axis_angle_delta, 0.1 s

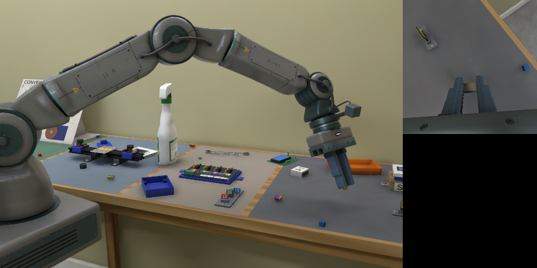R 511 -556 69, -16 -43 -89, -93 36 0, 17. Base. Camera -357 -737 382, 81 53 -23, 55 -84 -1

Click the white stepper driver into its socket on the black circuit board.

position: -1.0 1.6 0.6; rotation: 0.01 0.02 -1.00 10.1; gripper: 0.0
base: 0.0 0.0 0.0
